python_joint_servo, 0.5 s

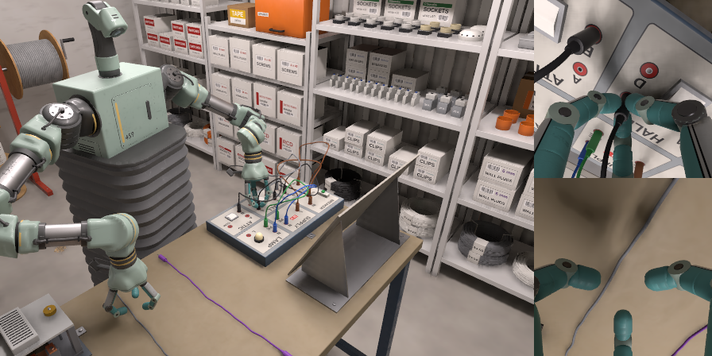R joints 61 71 -82 119 -136 93 130, 372 -365 51, 0 0 -100, 31 95 0, 44, tips 0 -30 133, 26 15 132, -26 15 133. L joints 42 45 -54 124 -159 108 165, 428 168 62, 21 -21 -95, -68 67 -30, 7, tips 0 11 145, 9 -5 145, -11 -6 146. Torso joints 449. Base. Camera 1012 -833 841, -41 76 -50, 88 47 -1
right.servo_j([1.073, 1.234, -1.437, 2.079, -2.366, 1.620, 2.264])
right.gripper.move(0.044)
right.move_thumb(0.000, -0.030, 0.133)
right.move_index(0.026, 0.015, 0.132)
right.move_middle(-0.026, 0.015, 0.133)
left.servo_j([0.726, 0.777, -0.951, 2.170, -2.781, 1.883, 2.884])
left.gripper.move(0.007)
left.move_thumb(0.000, 0.011, 0.145)
left.move_index(0.009, -0.005, 0.145)
left.move_middle(-0.011, -0.006, 0.146)
torso.move(0.449)
base.move(0.000, 0.000, 0.000)

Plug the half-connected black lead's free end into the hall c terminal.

right.servo_j([1.075, 1.231, -1.437, 2.076, -2.366, 1.624, 2.262])
right.move_thumb(0.000, -0.029, 0.132)
left.servo_j([0.700, 0.774, -0.954, 2.151, -2.788, 1.861, 2.880])
left.gripper.move(0.008)
left.move_thumb(0.000, -0.005, 0.135)
left.move_index(-0.014, 0.008, 0.128)
left.move_middle(0.013, 0.007, 0.129)
